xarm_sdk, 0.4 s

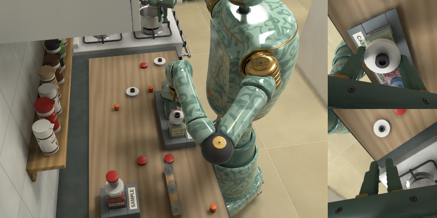R 301 -339 242, 1 0 -100, 92 -39 1, 14. L 331 189 144, 0 1 -100, 80 -60 0, 58. Base. Camera 517 1010 1037, -11 -69 -71, -99 16 0
right.set_servo_cartesian([300.9, -338.8, 242.5, 179.6, 0.0, 67.0])
right.set_gripper_position(105)
left.set_servo_cartesian([330.7, 189.1, 144.4, -179.9, -0.4, 53.5])
left.set_gripper_position(451)
base.move(0.0, 0.0, 0.0)

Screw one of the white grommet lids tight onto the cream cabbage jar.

right.set_servo_cartesian([301.4, -338.9, 242.2, 179.7, 0.1, 67.0])
left.set_servo_cartesian([331.2, 189.0, 144.2, -179.9, -0.3, 53.4])
left.set_gripper_position(576)
base.move(0.1, 0.0, 0.0)
